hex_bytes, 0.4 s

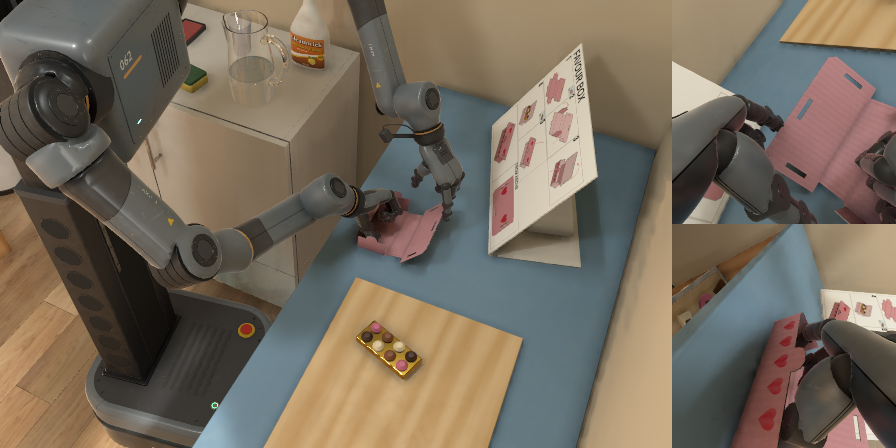R 113 1130 967, 46 87 -20, 52 -8 85, 28, tips 17 16 108, 27 77 109, 6 44 75, -13 40 66. L 210 1064 998, -6 100 7, -65 -10 75, 62, tips 17 7 123, 28 -99 125, 6 -44 75, -13 -40 66. Base. Camera 1136, 0 76 66, 100 0 0

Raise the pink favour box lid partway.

800800800800800800AF58008008008008008008008008008008008008EAA2C6CF8008008005BE800800800800800800800800800800800800800800800
